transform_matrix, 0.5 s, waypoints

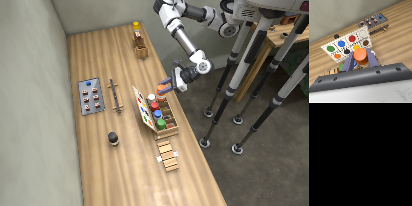R 488 431 1006, 78 25 -58, 30 -95 -1, 36. Base. Camera 356 1015 1755, 15 -55 -82, -96 -26 0
matrix: 0.556 0.301 0.775 0.488 0.168 -0.954 0.249 0.431 0.814 -0.008 -0.580 1.006; gripper: 0.036
base: 0.000 0.000 0.000

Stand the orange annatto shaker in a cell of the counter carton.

matrix: 0.499 0.522 0.692 0.419 0.296 -0.853 0.430 0.506 0.814 -0.010 -0.580 0.981; gripper: 0.000
